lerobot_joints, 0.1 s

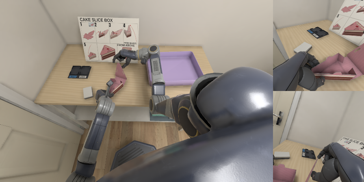R joints 16 34 13 66 66 -84 -60, 598 -197 129, 22 61 -76, 67 48 57, 26, tips 15 18 124, 15 75 125, 6 43 74, -9 41 66, -21 39 59. L joints -33 12 -13 91 -28 -67 99, 486 -70 33, 31 -54 -79, -80 -59 9, 27, tips 16 -28 124, 20 -73 126, 4 -69 125, -13 -66 121, -27 -67 109. Torso joints 586. Base. Camera 93 -36 633, 46 -27 -85, -51 -86 0
{"right_j1.pos": 15.8, "right_j2.pos": 34.2, "right_j3.pos": 12.8, "right_j4.pos": 66.4, "right_j5.pos": 66.2, "right_j6.pos": -84.2, "right_j7.pos": -59.8, "right_grip.pos": 27, "right_thumb_x.pos": 14.6, "right_thumb_y.pos": 18.5, "right_thumb_z.pos": 124.4, "right_index_x.pos": 14.8, "right_index_y.pos": 75.2, "right_index_z.pos": 125.4, "right_middle_x.pos": 6.4, "right_middle_y.pos": 43.2, "right_middle_z.pos": 74.0, "right_ring_x.pos": -9.5, "right_ring_y.pos": 40.6, "right_ring_z.pos": 66.3, "right_little_x.pos": -21.2, "right_little_y.pos": 38.9, "right_little_z.pos": 59.4, "left_j1.pos": -32.6, "left_j2.pos": 12.4, "left_j3.pos": -12.6, "left_j4.pos": 91.2, "left_j5.pos": -27.9, "left_j6.pos": -66.8, "left_j7.pos": 99.4, "left_grip.pos": 28, "left_thumb_x.pos": 16.4, "left_thumb_y.pos": -28.3, "left_thumb_z.pos": 123.7, "left_index_x.pos": 20.0, "left_index_y.pos": -72.5, "left_index_z.pos": 125.8, "left_middle_x.pos": 4.4, "left_middle_y.pos": -68.5, "left_middle_z.pos": 125.2, "left_ring_x.pos": -12.6, "left_ring_y.pos": -65.9, "left_ring_z.pos": 121.4, "left_little_x.pos": -27.3, "left_little_y.pos": -67.5, "left_little_z.pos": 109.4, "t1.pos": 586.3, "forward.pos": 0.0, "left.pos": 0.0, "turn_left.pos": 0.0}

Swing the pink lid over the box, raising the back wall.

{"right_j1.pos": 15.6, "right_j2.pos": 32.7, "right_j3.pos": 12.7, "right_j4.pos": 62.9, "right_j5.pos": 64.1, "right_j6.pos": -80.7, "right_j7.pos": -60.9, "right_grip.pos": 27, "right_thumb_x.pos": 14.7, "right_thumb_y.pos": 18.8, "right_thumb_z.pos": 124.4, "right_index_x.pos": 14.7, "right_index_y.pos": 75.2, "right_index_z.pos": 125.3, "right_middle_x.pos": 6.3, "right_middle_y.pos": 43.2, "right_middle_z.pos": 73.5, "right_ring_x.pos": -9.5, "right_ring_y.pos": 40.6, "right_ring_z.pos": 65.9, "right_little_x.pos": -21.0, "right_little_y.pos": 38.9, "right_little_z.pos": 59.2, "left_j1.pos": -32.6, "left_j2.pos": 12.3, "left_j3.pos": -12.6, "left_j4.pos": 91.2, "left_j5.pos": -27.9, "left_j6.pos": -66.8, "left_j7.pos": 99.4, "left_grip.pos": 27, "left_thumb_x.pos": 16.6, "left_thumb_y.pos": -28.6, "left_thumb_z.pos": 123.9, "left_index_x.pos": 19.8, "left_index_y.pos": -71.8, "left_index_z.pos": 125.8, "left_middle_x.pos": 4.5, "left_middle_y.pos": -67.8, "left_middle_z.pos": 125.2, "left_ring_x.pos": -12.6, "left_ring_y.pos": -65.9, "left_ring_z.pos": 121.3, "left_little_x.pos": -27.2, "left_little_y.pos": -67.6, "left_little_z.pos": 109.4, "t1.pos": 586.3, "forward.pos": 0.0, "left.pos": 0.1, "turn_left.pos": 0.0}
